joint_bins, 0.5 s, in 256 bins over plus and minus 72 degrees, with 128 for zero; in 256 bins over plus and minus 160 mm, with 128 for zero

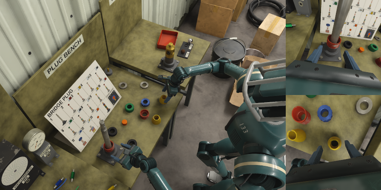R joints 34 51 -36 110 -126 87 20, 481 -269 58, 31 10 -95, 32 -95 0, 72. L joints 53 42 -64 93 -152 36 40, 643 156 104, 81 -33 -48, -38 -92 0, 69. Torso joints 317. Base. Camera 389 618 1299, 15 -56 -81, -97 -24 -1

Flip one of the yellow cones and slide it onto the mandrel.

126 128 127 126 126 125 128 154 128 128 128 128 128 128 128 159 128 128 128 128
